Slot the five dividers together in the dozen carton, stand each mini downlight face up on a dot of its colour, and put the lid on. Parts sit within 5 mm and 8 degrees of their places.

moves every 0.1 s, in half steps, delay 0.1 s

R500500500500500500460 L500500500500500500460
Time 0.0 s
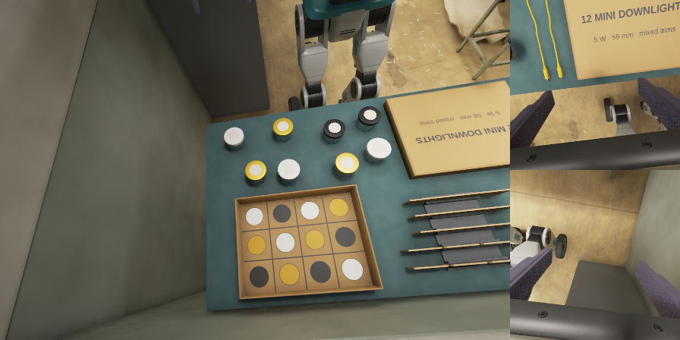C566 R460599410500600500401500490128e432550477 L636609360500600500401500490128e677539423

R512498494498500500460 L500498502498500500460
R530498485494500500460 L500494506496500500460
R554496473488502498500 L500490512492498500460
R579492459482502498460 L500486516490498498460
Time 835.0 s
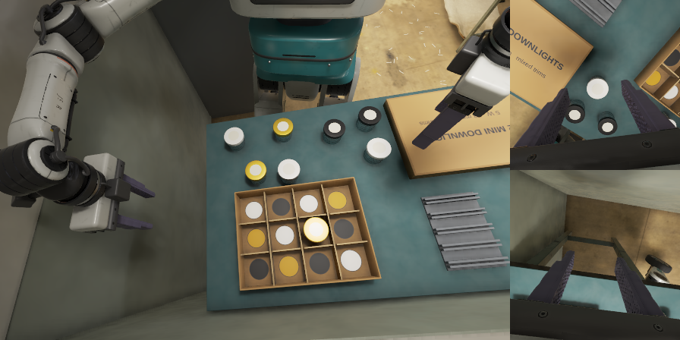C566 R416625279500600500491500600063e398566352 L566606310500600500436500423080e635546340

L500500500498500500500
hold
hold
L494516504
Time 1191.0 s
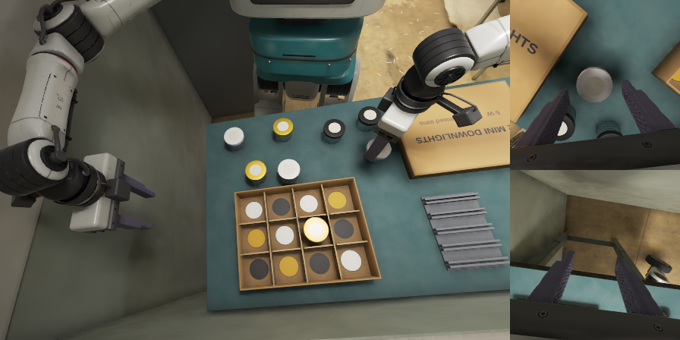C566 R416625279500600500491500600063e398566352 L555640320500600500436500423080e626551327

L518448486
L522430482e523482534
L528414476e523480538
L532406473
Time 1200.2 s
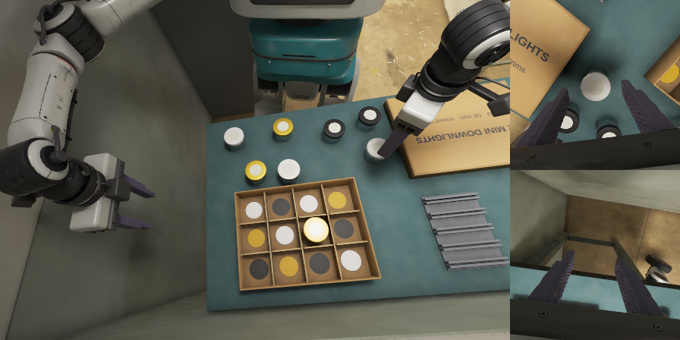C566 R416625279500600500491500600063e398566351 L559627316500600500436500423080e631549333

L530412475e512488526
L526426480
L518446486
L512464490
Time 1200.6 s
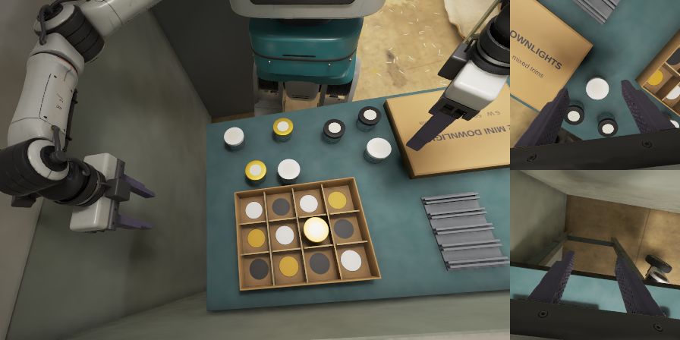C566 R416625279500600500491500600063e398566352 L565609311499600500436499423080e635547340

L506482494
hold
hold
hold
L494516506
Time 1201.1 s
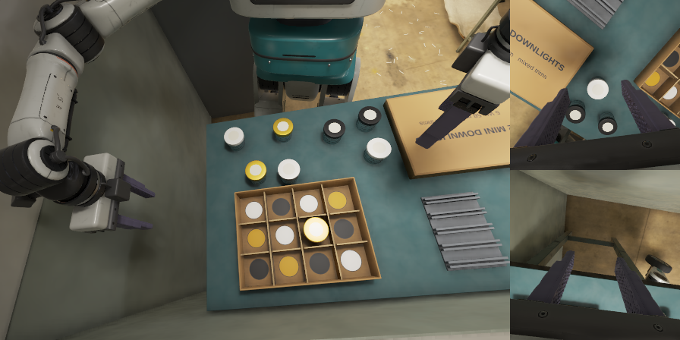C566 R416625279500600500491500600063e398566352 L566606310500600500436500423080e635546340

L486532512
L478552518
L470570525
L466586529e482502472
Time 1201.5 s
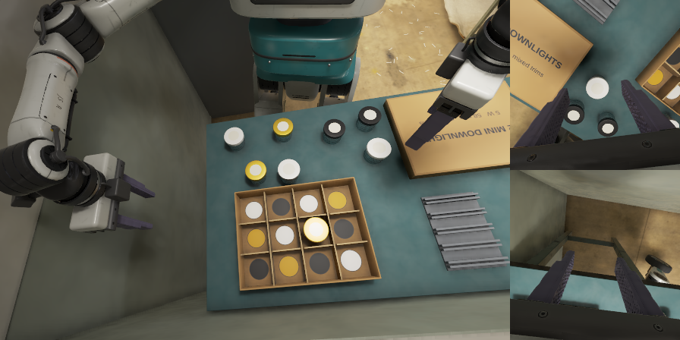C566 R416625279500600500491500600063e398566351 L564612313500600500436500423080e634547339

L464592529e473502464
L470586525e473510462
L480574518e477514468
L488556510
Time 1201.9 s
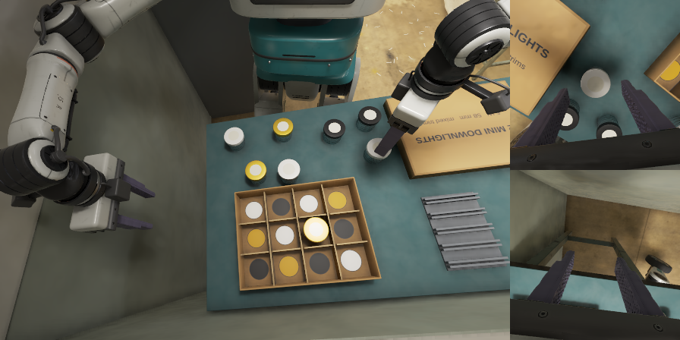C566 R416625279500600500491500600063e398566351 L557632318501600500436501423080e628548331

L494538504
L498520502
hold
hold
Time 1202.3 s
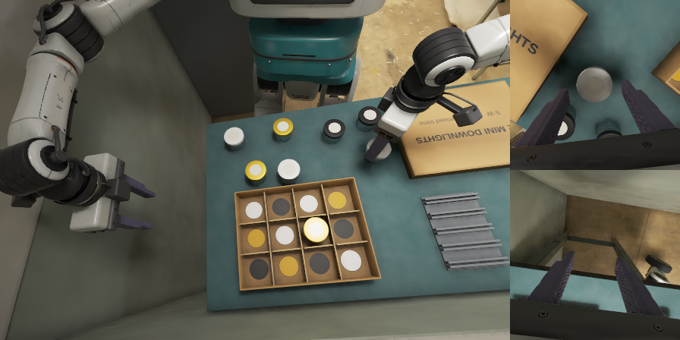C566 R416625279500600500491500600063e398566352 L555641320500600500436500423080e626550327

hold
hold
L506484494
L512466490
L518448486
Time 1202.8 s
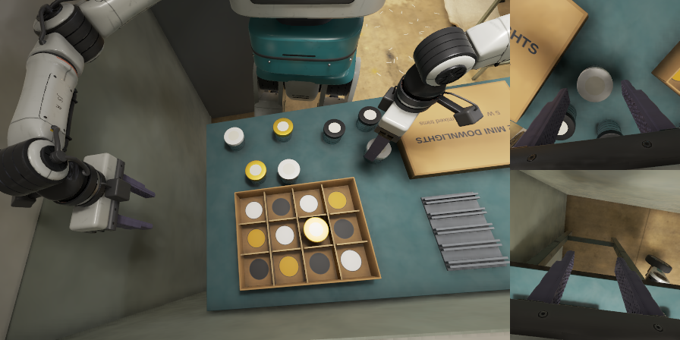C566 R416625279500600500491500600063e398566352 L555639319500600500436500423080e627550328

L524430482
L528414476
L530406473e519484534
L530412475e512482528
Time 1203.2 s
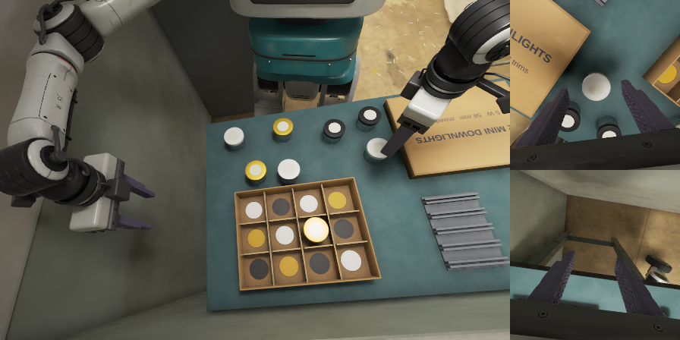C566 R416625279500600500491500600063e398566352 L560625315500600500436499423080e633549335

L526424480
L520444484
L512464490
L506482494
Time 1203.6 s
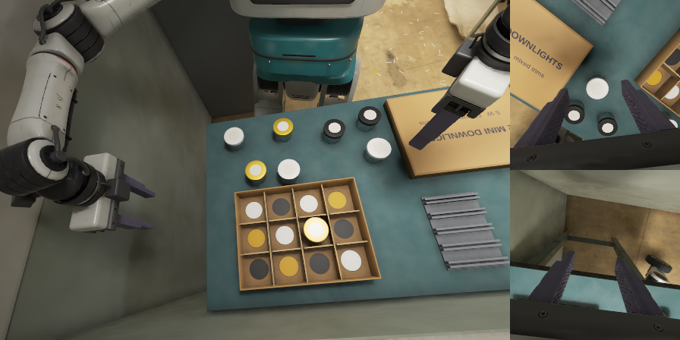C566 R416625279500600500491500600063e398566352 L566608311499600500436500423080e635546340

hold
hold
hold
L494516506
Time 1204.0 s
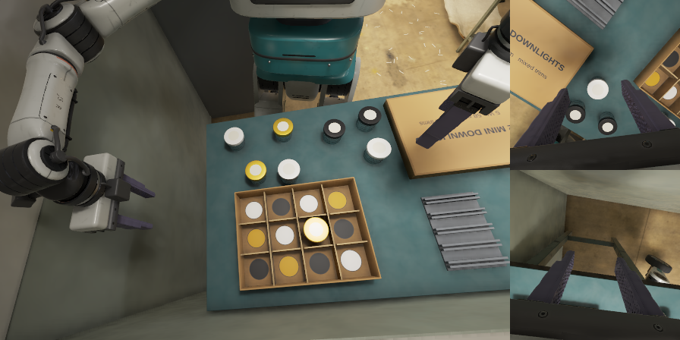C566 R416625279500600500491500600063e398566352 L566606310500600500436500423080e635546340

L486534512
L478554518
L470570525
L464584529e479502470
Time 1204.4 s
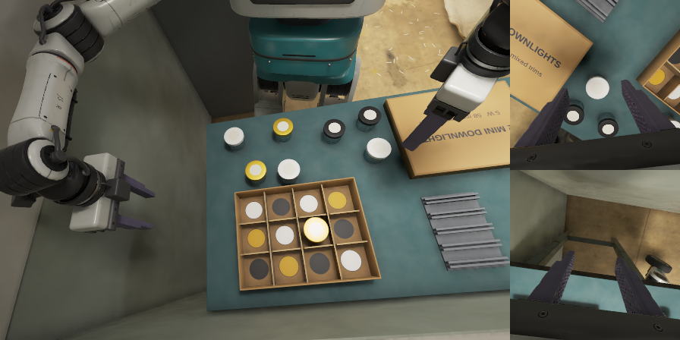C566 R416625279500600500491500600063e398566352 L563615313500600500436500423080e634547339

L464592529e473502464
L472586524e473508464
L480574518
L488556510
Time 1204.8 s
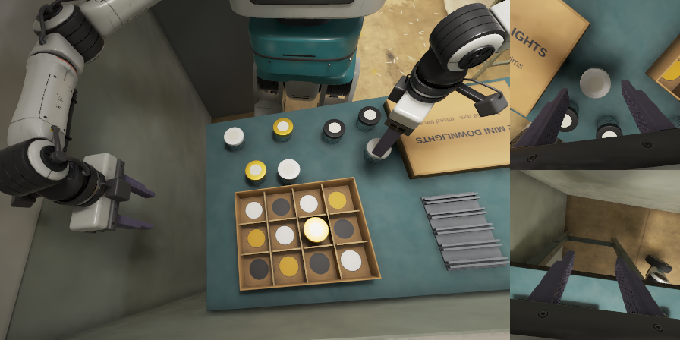C566 R416625279500600500491500600063e398566352 L556634319501600500436500423080e628548331

L494540506
L498520502
hold
hold
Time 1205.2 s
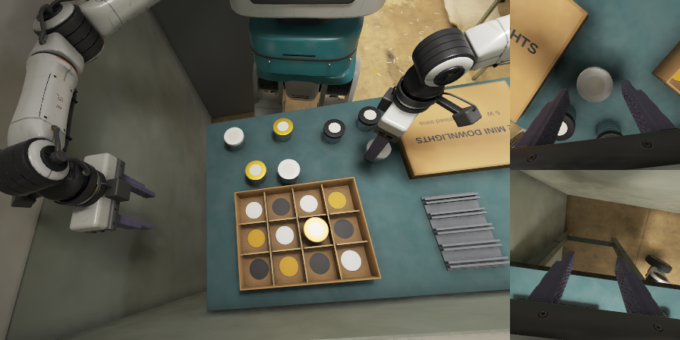C566 R416625279500600500491500600063e398566352 L555641320500600500436500423080e626550327

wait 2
L504486496
L510468490
L518446486
L524430482
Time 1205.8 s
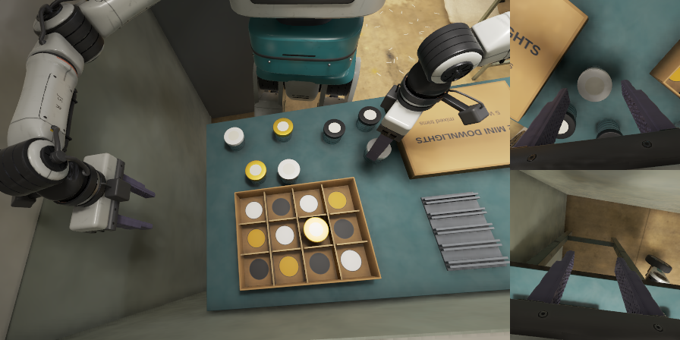C566 R416625279500600500491500600063e398566352 L556637319500600500436500423080e628550329

L530414475e525484540
L532406473e521482538
L530412475
L526424480
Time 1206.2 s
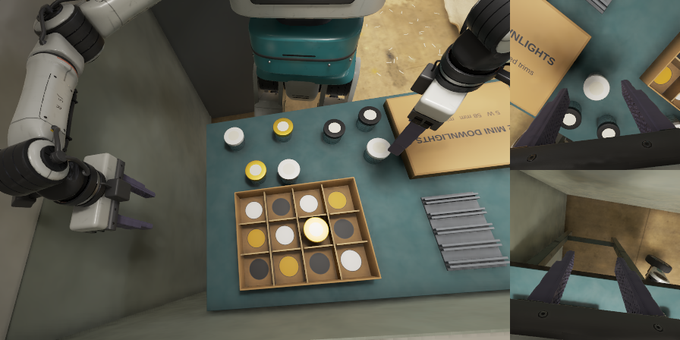C566 R416625279500600500491500600063e398566352 L562619314499600500436499423080e634547338

L518444484
L512464490
L506484494
L502496498
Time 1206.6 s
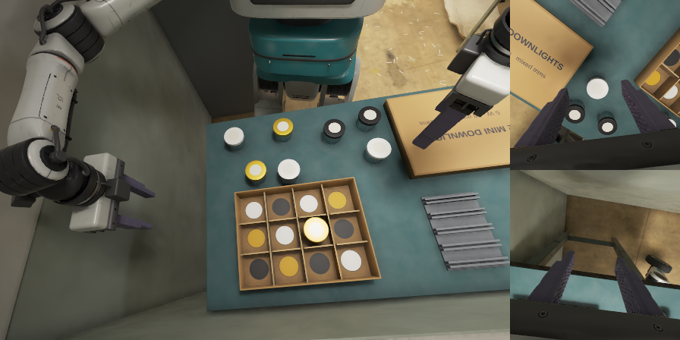C566 R416625279500600500491500600063e398566352 L566606311500600500436500423080e635546341

hold
hold
L494516506
L486534512
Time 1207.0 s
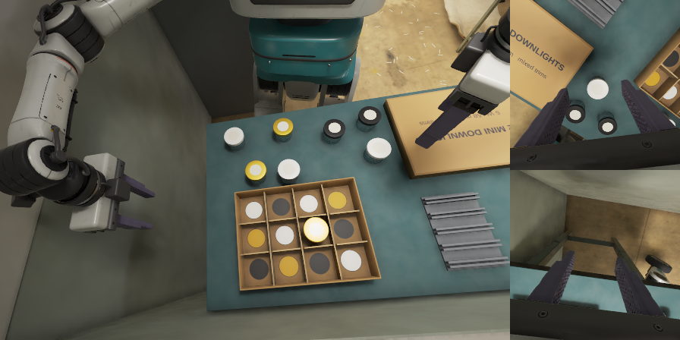C566 R416625279500600500491500600063e398566351 L566606310500600500436500423080e635546340

L478554518
L470570523e488500480
L466584527e482500472
L466590529e475506464
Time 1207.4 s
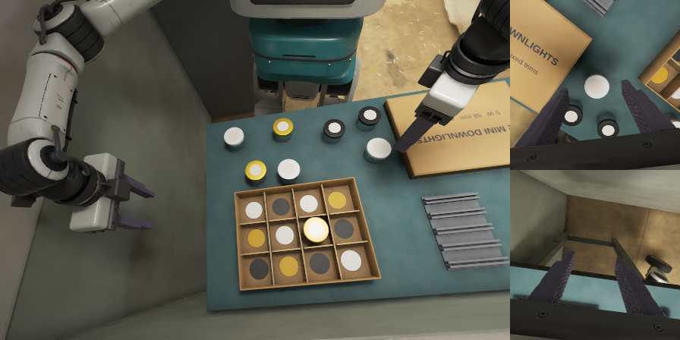C566 R416625279500600500491500600063e398566351 L561619315500600500436500423080e633546337

L472586524
L478574518
L488556510
L494538506
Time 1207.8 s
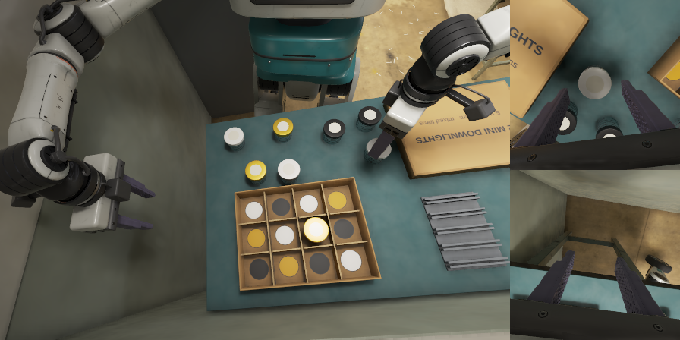C566 R416625279500600500491500600063e398566351 L555637320501600500436500423080e627549329

L498520502
hold
hold
hold
L506484496
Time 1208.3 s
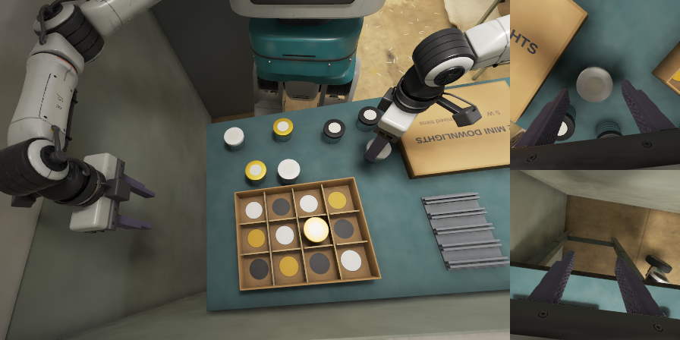C566 R416625279500600500491500600063e398566352 L555641320500600500436500423080e626551327

L512468490
L518448486
L524430482
L528414476
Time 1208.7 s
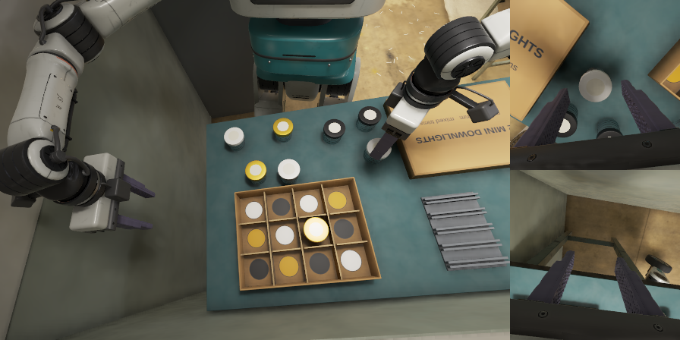C566 R416625279500600500491500600063e398566352 L557634318500600500436500423080e629550331

L532406473
L530412475
L524424480
L518444484
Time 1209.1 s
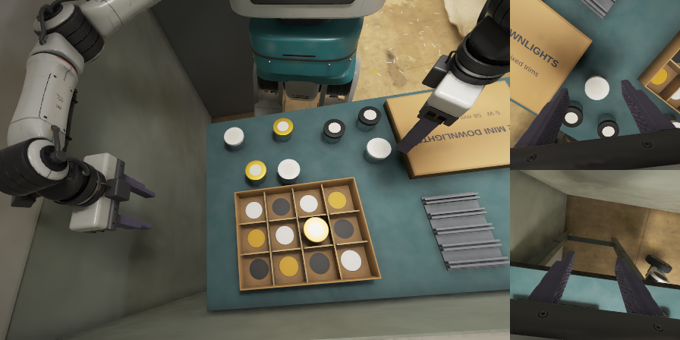C566 R416625279500600500491500600063e398566352 L564615313499600500436499423080e635548339

L512464490
L508482494
hold
L500500500
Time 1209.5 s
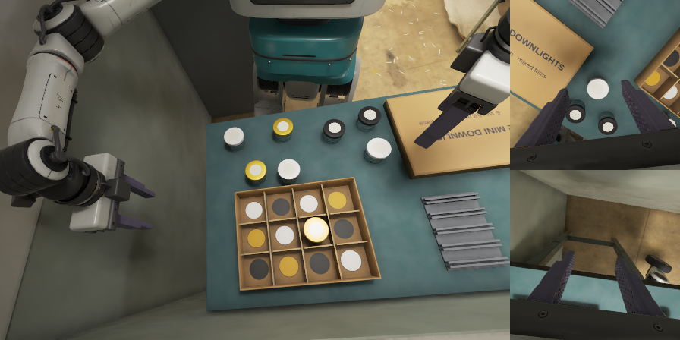C566 R416625279500600500491500600063e398566352 L566606310500600500436500423080e635547340

hold
L498504502
L494516504e498494500
L488532510
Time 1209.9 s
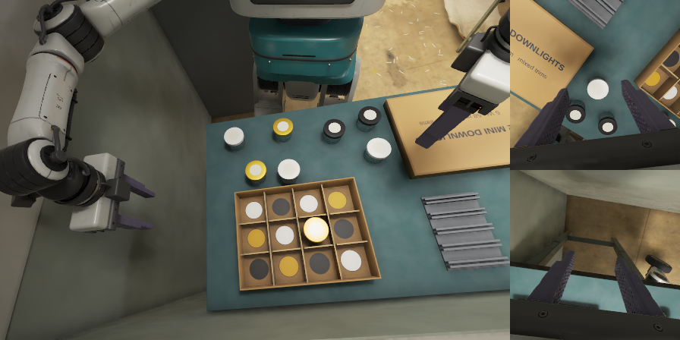C566 R416625279500600500491500600063e398566352 L566606310500600500436500423080e635547340

L478552518
L470570525
L464584529
L464592529
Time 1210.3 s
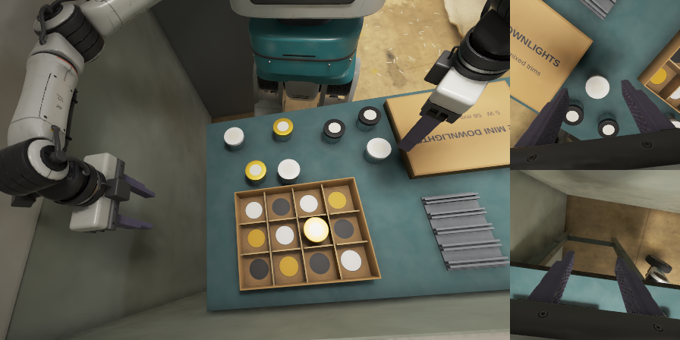C566 R416625279500600500491500600063e398566352 L562617314500600500436500423080e633547337

L470586525e473508464
L478574518e475508468
L488556510
L494538506
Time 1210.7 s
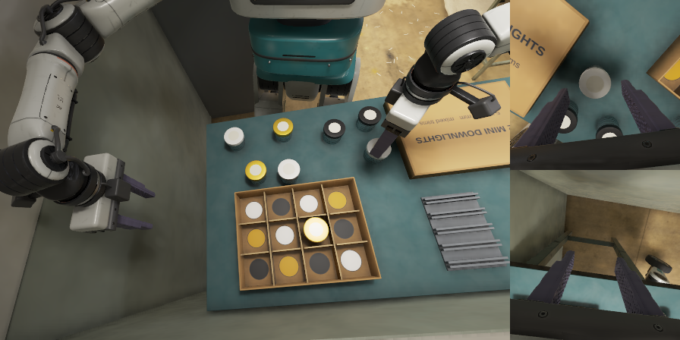C566 R416625279500600500491500600063e398566351 L555635319501600500436500423080e627549329

L498520502
hold
hold
hold
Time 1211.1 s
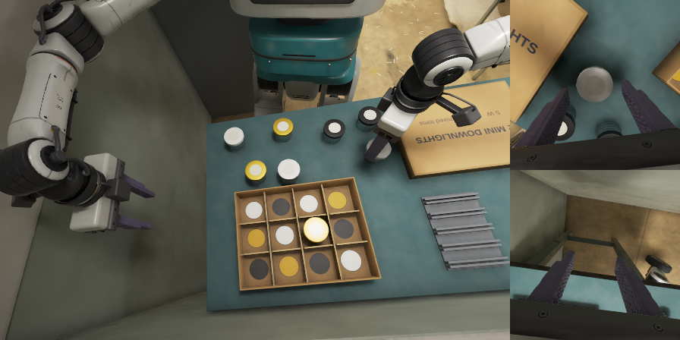C566 R416625279500600500491500600063e398566352 L555641320500600500436500423080e626551327

L506484494
L512466490
L518446486
L522430482
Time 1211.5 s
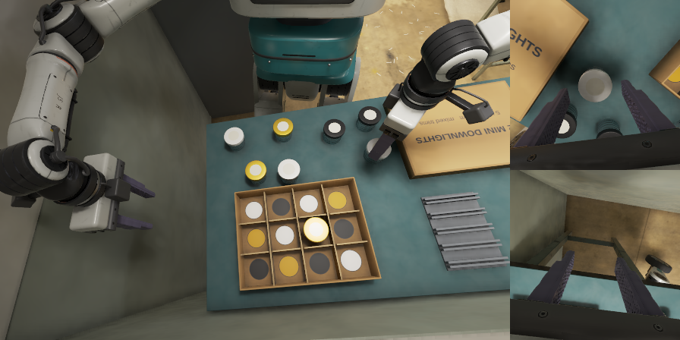C566 R416625279500600500491500600063e398566352 L557636319500600500436500423080e628551329

L528414476
L532406473e521482536
L530412475e512480528
L526424480
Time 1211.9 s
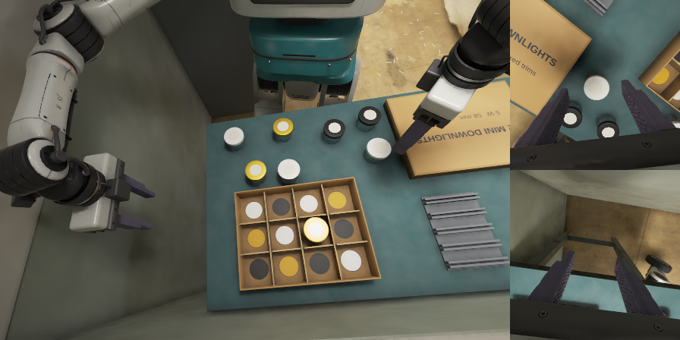C566 R416625279500600500491500600063e398566352 L563617313499600500436499423080e634548337

L520446486
L512464490
L506482494
hold
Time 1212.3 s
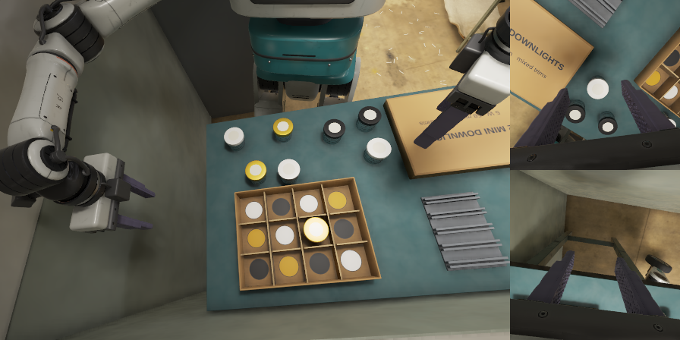C566 R416625279500600500491500600063e398566352 L566606310500600500436500423080e635546340

hold
hold
L494516506
L486534512
L478554518
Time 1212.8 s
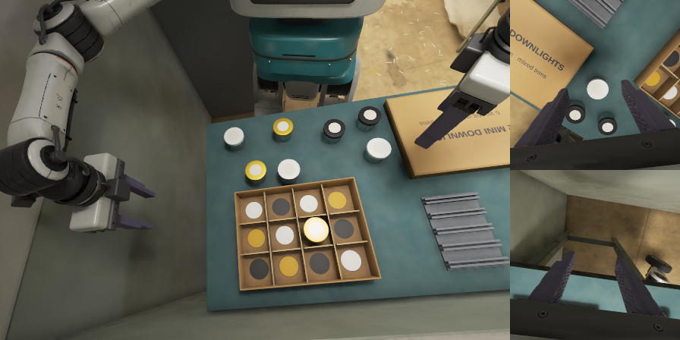C566 R416625279500600500491500600063e398566352 L566607311500600500436500423080e635546340

L470570523
L464584529e479502470
L464590529e473502464
L472584524e471512464
